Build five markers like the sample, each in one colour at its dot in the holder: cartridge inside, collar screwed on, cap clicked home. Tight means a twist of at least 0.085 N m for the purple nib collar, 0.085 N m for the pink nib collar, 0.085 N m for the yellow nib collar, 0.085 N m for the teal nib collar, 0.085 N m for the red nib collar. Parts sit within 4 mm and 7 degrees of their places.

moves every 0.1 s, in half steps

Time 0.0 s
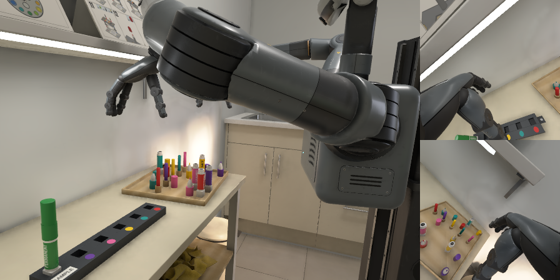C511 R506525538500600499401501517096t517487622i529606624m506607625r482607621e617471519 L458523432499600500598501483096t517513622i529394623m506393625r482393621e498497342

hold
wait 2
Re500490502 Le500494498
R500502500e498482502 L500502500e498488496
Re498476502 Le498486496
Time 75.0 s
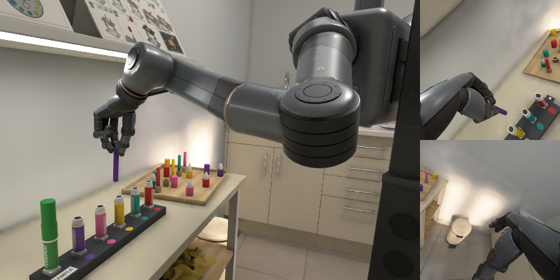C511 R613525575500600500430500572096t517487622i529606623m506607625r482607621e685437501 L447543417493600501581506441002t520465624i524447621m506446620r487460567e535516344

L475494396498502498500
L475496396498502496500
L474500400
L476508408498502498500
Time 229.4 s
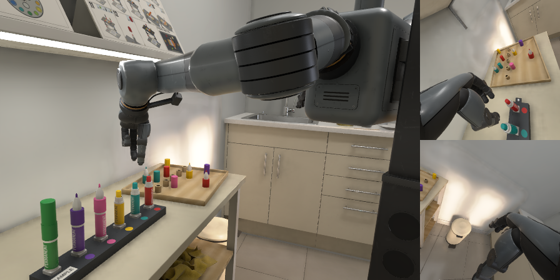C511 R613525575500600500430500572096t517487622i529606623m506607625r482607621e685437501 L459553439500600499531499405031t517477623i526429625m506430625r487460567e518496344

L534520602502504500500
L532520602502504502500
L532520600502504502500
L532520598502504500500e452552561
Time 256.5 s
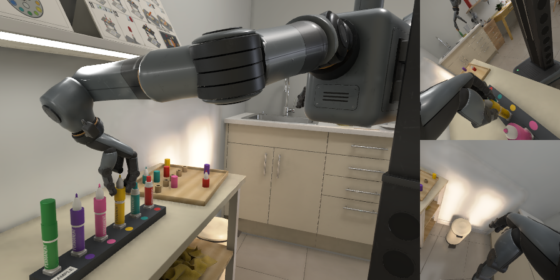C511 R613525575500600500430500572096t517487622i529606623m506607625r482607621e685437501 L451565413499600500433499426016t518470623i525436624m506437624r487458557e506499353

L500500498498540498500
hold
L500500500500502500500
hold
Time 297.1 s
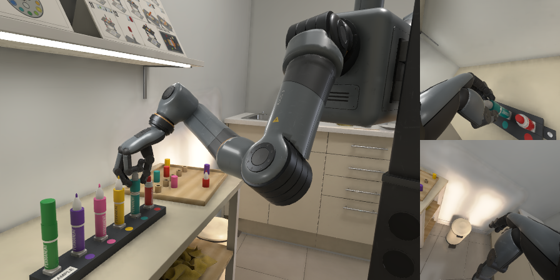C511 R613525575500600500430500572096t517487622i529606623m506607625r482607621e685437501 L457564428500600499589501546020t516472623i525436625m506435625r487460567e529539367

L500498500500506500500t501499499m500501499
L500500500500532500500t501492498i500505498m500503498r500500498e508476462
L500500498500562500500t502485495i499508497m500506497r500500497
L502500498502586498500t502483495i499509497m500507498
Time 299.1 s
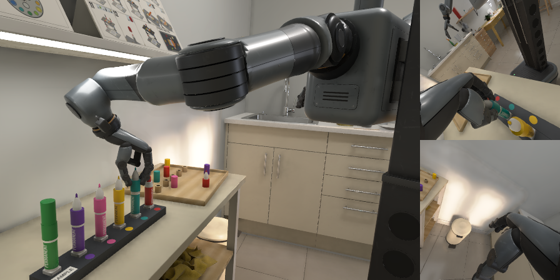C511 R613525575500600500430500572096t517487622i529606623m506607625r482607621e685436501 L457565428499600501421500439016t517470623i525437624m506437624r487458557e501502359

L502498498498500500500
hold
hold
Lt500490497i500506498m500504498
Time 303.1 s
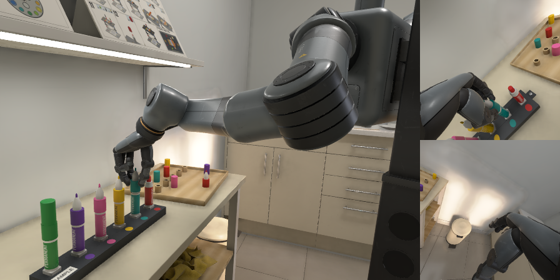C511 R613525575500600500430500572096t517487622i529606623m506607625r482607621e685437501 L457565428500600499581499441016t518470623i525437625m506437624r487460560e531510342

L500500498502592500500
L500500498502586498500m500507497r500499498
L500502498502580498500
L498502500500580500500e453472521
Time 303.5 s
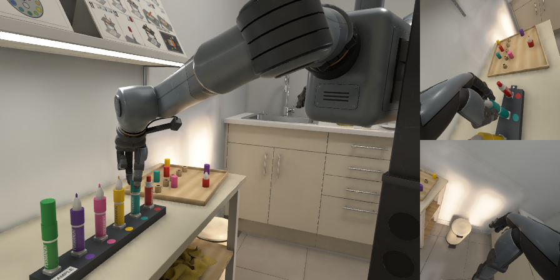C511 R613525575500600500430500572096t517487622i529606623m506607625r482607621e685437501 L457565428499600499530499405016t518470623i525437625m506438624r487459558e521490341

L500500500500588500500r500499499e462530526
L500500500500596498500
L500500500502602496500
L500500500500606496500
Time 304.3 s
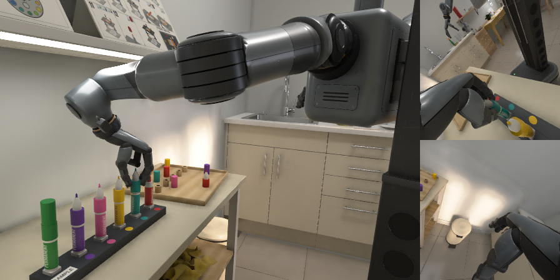C511 R613525575500600500430500572096t517487622i529606623m506607625r482607621e685437501 L457565428499600501421500438016t518470623i525437625m506438624r487458557e501500359

Lt499485495r500499499
hold
hold
hold
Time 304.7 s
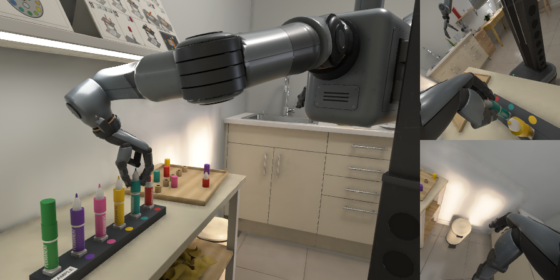C511 R613525575500600500430500572096t517487622i529606623m506607625r482607621e685437501 L457565428500600500421500439016t516470623i525437625m506437624r486457556e500500359

hold
L502500500
hold
Lt501489497i500506498m500505498
Lt501491498i500505498m500504499
hold
Lt500494499i500503499m500503499
L500498500t500499499i500501500m500501499
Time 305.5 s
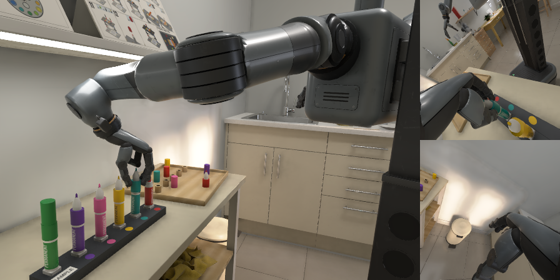C511 R613525575500600500430500572096t517487622i529606623m506607625r482607621e685437501 L457565428500600500421499438017t516471623i525437624m506437624r486457556e500500359

L500498500500488500500t500501500i500499501m500499500
L500498500500458500500i500499500m500498500
L502498500500430502500t500501500i500498500m500498500
L502498500500410502500t500502500i500497500m500498500
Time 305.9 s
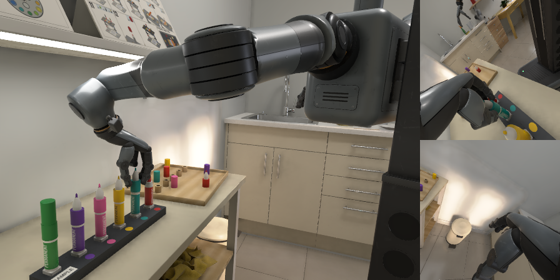C511 R613525575500600500430500572096t517487622i529606623m506607625r482607621e685437501 L457565428499600499442499418021t516473623i525435625m506435624r486457556e505497354

L502500500500400500500t500503500i500497500m500498500
L500500500500400500500t500502500i500497500m500497500r500501503e561466450
L500500500500402502500m500497500r500501505
L500500502500410502500i500498500r500501505e552496469
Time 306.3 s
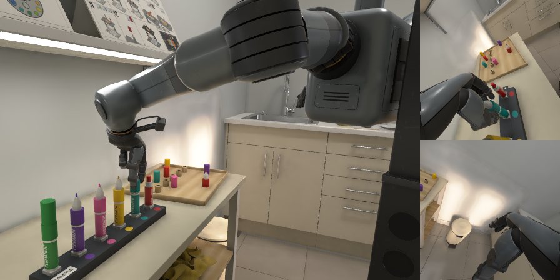C511 R613525575500600500430500572096t517487622i529606623m506607625r482607621e684437501 L457565428500600498513498401027t516475623i525431625m506432624r487458559e517490343

L502500504502416502500t501501501r500501505e554534477
L502498502502418502500r500501505
L500500502500412502500r500501504e552586499
L498500504500406504500r500501503
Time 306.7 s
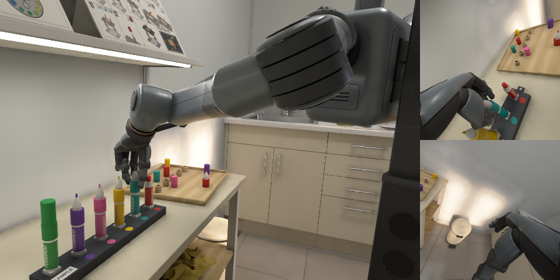C511 R613525575500600500430500572096t517487622i529606623m506607625r482607621e684436501 L457565428501600499569499428029t517476624i526430625m506431624r487459565e528502340

L498498504500400504500
L498498502500396502500
L498500502498392502500e478586563
L500500502498398502500
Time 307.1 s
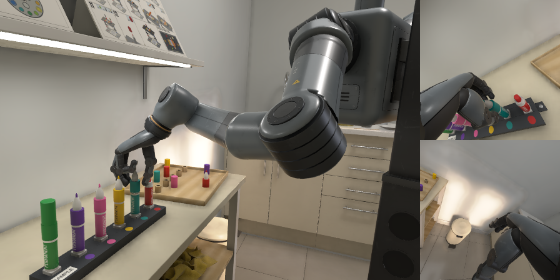C511 R613525575500600500430500572096t517487622i529606623m506607625r482607621e684436501 L457564428500600500599500488029t517476624i526430625m506431624r487460567e530523350

L500500502498412500500e456554565
L500500502498432500500
L500498502498464500500
L500498500498488500500
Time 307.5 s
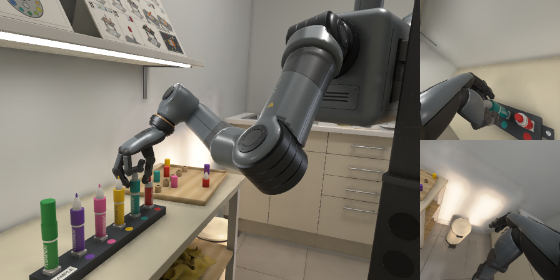C511 R613525575500600500430500572096t517487622i529606623m506607625r482607621e685437501 L457564428500600500589500546029t517476624i526430625m506431624r487460567e524532361

hold
L500500500
hold
Le517522515
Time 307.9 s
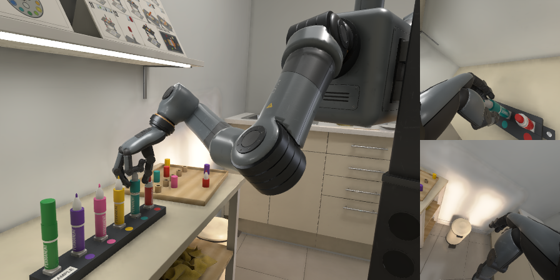C511 R613525575500600500430500572096t517487622i529606623m506607625r482607621e685437501 L457564428500600500589500547029t517476624i526430625m506431624r487460567e524532362

Le534544532
Le539550541
Le539546545
Le539542549
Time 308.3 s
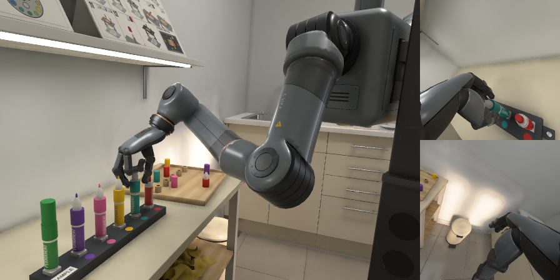C511 R613525575500600500430500572096t517487622i529606623m506607625r482607621e684437501 L457564428500600500589500547029t517476624i526430625m506431624r487460567e531542370

Le539538551
Le531530542
hold
hold
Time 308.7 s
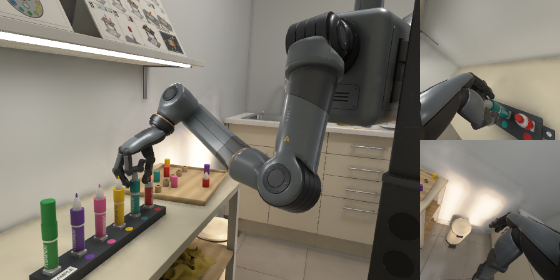C511 R613525575500600500430500572096t517487622i529606623m506607625r482607621e684437501 L457564428500600500588500547029t517476624i526430625m506431624r487460567e538548378

L500500500
hold
hold
Lt500494500i499505500m500505500
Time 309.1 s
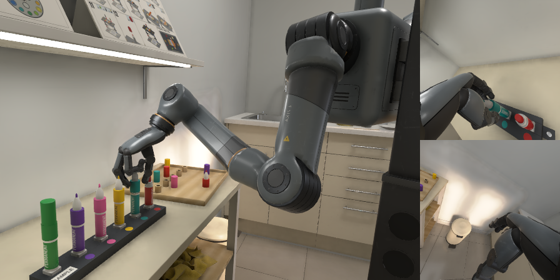C511 R613525575500600500430500572096t517487622i529606623m506607625r482607621e684437501 L457564428500600499588501547029t517476624i526430625m506431624r487460567e538548378

L498502500
Lt500494500i499506500m500505500
Lt500498500i500502500m500501500
Lt501492498i500504499m500503499r500500499
L500500500500506500500t501485495i499507497m500506497r500500497
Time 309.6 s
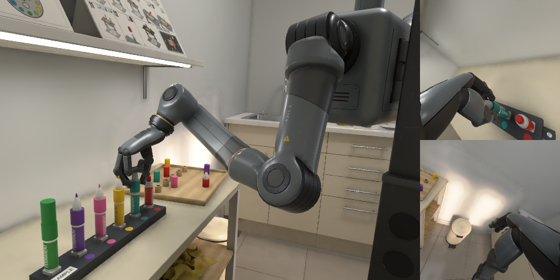C511 R613525575500600500430500572096t517487622i529606623m506607625r482607621e685437501 L456565428500600499588501547019t517471624i525435625m506435625r487460566e537548378

L500500500500534500500t501484495m500507497
L500500500502564500500i499508498m500508498r500500497
L502500498502586500500t502484495i499509498m500508497r500500497
L502500498500600500500i499510498r500500497
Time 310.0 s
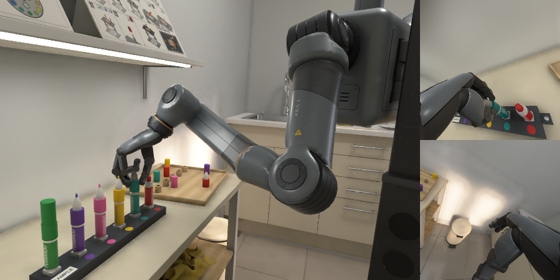C511 R613525575500600500430500572096t517487622i529606623m506607625r482607621e685437501 L457565428500600499600500506016t517469623i525436625m506436624r487460562e541543367

L502500498500606500500r500500497e508430412
L502500500502606500500t502485495i499508497r500500497
L500500500502608500500
L500500498502606498500t501487496i499507498m500506498r500499498
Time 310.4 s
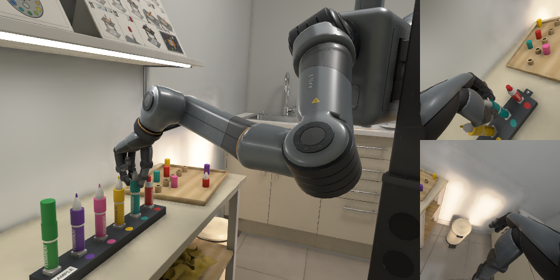C511 R613525575500600500430500572096t517487622i529606623m506607625r482607621e685436501 L457565428499600498574500432016t517469623i525436624m506437624r487460559e539526350

L500500498502606498500t501486496e438430470
L500500500502606498500t501483495i499509498m500507498r500499499
L500500500502606498500r500499499
L498500500502606498500t502484495i499508497r500499499
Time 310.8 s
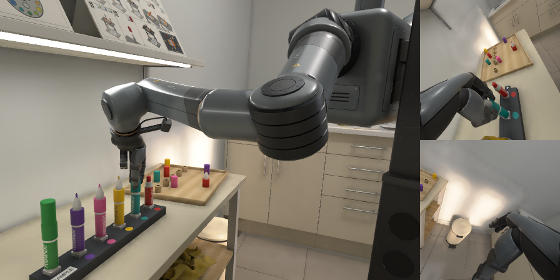C511 R613525575500600500430500572096t517487622i529606623m506607625r482607621e685437501 L457565428498600499503499400016t517469623i525436625m506436624r487458557e524514347

L498502500502606498500t502486496i499508498r500499499
L498500500500604498500t502487496i499507498m500506498
L498500500500592498500
L500500500500574498500t501488497
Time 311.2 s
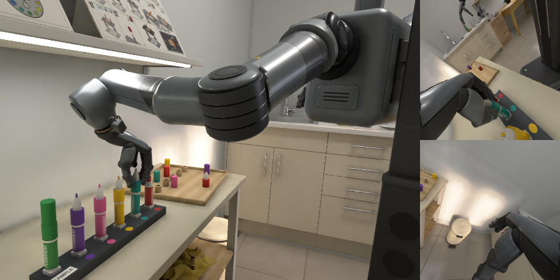C511 R613525575500600500430500572096t517487622i529606623m506607625r482607621e685437501 L457565428499600500434499425016t517469623i525436625m506437624r486457556e507511358

L500500498500542498500i500507498m500505498
L500500498500516500500
Lt501488497i500506498
hold
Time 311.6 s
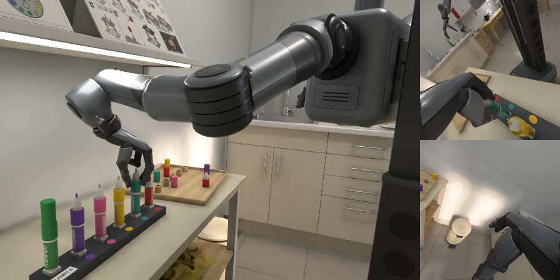C511 R613525575500600500430500572096t517487622i529606623m506607625r482607621e685437501 L457565428499600501421499439016t517470623i525436625m506436624r486457556e504511361

Lt501490498i500505499m500504499
Lt500496499i500502499m500502499
L500498500500498500500t500501500i500499500m500499500
L500498500500474500500t500501500m500499500
L502498502500442500500t500501500i500498500m500498500
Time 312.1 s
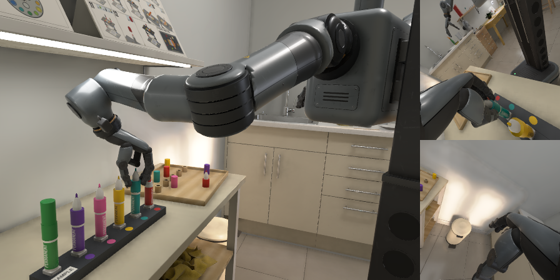C511 R613525575500600500430500572096t517487622i529606623m506607625r482607621e685437501 L456565428499600500426499433020t517471624i525435625m506435625r486457556e505511359

L502500500500418500500t500502500i500498500m500498500
L502500498500402500500t500505500i500496500m500496500r500500501
L502498500500396500500r500501505
L500498500500394500500e583512459
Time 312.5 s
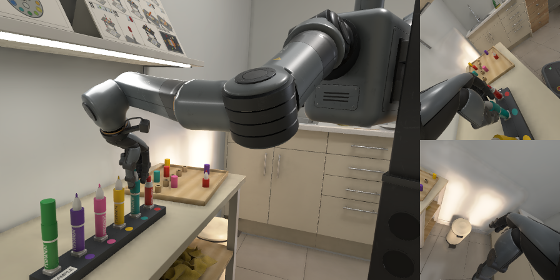C511 R613525574500600500430500572096t517487622i529606623m506607625r482607621e685437501 L457565428500600499486499401027t517475624i526431625m506431625r487458558e519512349

L500500502500394502500t500501500r500501505
L500500502500394502500r500501505e573528485
L500500502500394502500r500501505
L500498504500394502500e558576530
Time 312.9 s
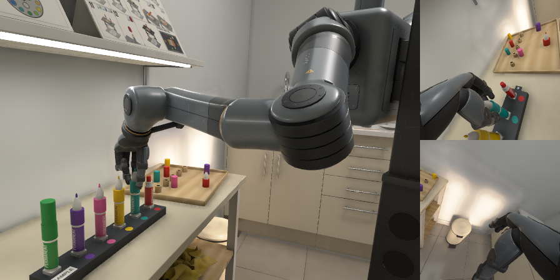C511 R613525575500600500430500572096t517487622i529606623m506607625r482607621e684436501 L457565428500600499562499421029t517476624i526431625m506431625r487459565e535519346

L500498504500394504500
L498500504500394504500
L498500502498394502500
L498500502498394500500
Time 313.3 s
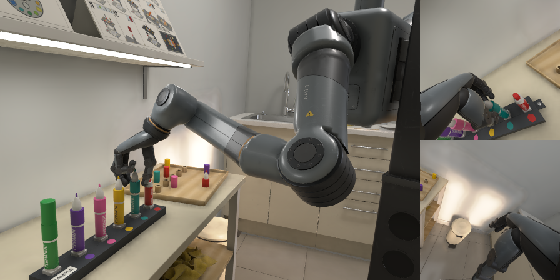C511 R613525575500600500430500572096t517487622i529606623m506607625r482607621e684436501 L457565428500600500599500489029t517476624i526431625m506431625r487460566e540537359

L498500502498406500500
L500500502498422500500e469538574
L502500502498452500500
L502500502498482500500
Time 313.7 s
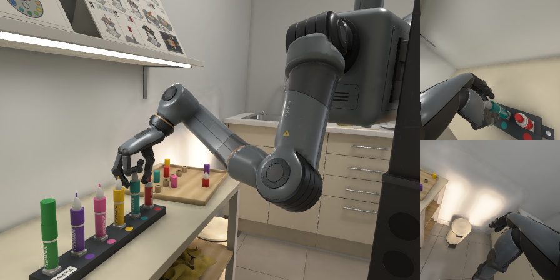C511 R613525575500600500430500572096t517487622i529606623m506607625r482607621e685436501 L456565428499600501590500543029t517476624i526431625m506431625r487460566e536545374

hold
L500498500498500500500
hold
L500500500t500497500i500502500m500502500
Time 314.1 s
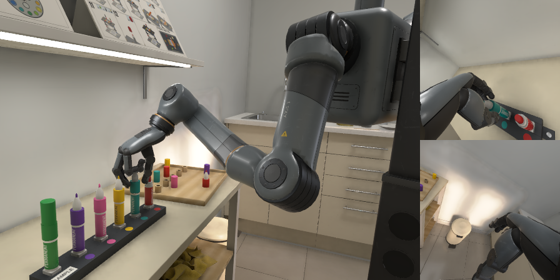C511 R613525575500600500430500572096t517487622i529606623m506607625r482607621e685436501 L457564428499600500589501546029t517476624i526431625m506431625r487460566e535546375

L500502498t500494500i500505500m500505500
L498502498m500505500
Lt500495500i500505500m500505500
Lt501496499i500502499m500502499
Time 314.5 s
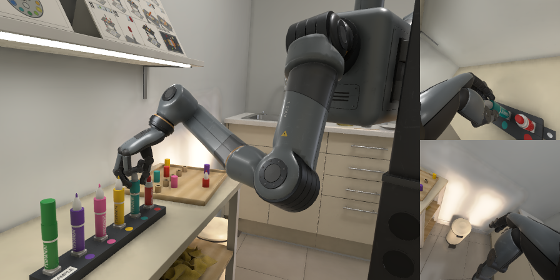C511 R613525575500600500430500572096t517487622i529606623m506607625r482607621e684436501 L456565428499600500589501546020t517472624i525435625m506435625r487460566e535546375

Lt501489497i500504499m500504498r500500498
L500500500500502500500t502483495i499507498m500507497r500500497
L500500498500526500500t501483495m500508497
L500500498500558500500t502483495i499509498m500509497r500500497
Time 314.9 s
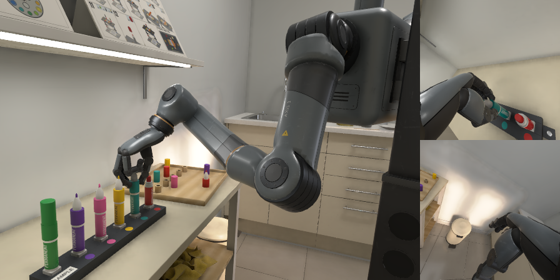C511 R613525575500600500430500572096t517487622i529606623m506607625r482607621e685436501 L456565428500600499592501539016t517469623i525436625m506436624r487460564e536545372

L502500498500584500500i499509497r500500497
L502500500500598500500t501485495e522438411
L502502500502606500500t501486495m500507497r500500497
L502500500502606498500t501486496i499507498
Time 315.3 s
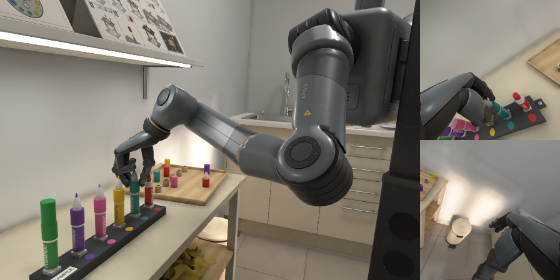C511 R613525575500600500430500572096t517487622i529606623m506607625r482607621e685436501 L457565428499600499595500470016t517469623i525437624m506437624r487460561e540532354

L502500500502606498500r500499497
L500502500502608500500t501484495i499508498m500507497
L500502498502606500500r500499498e440418472
L498502498502604498500m500507498r500499499
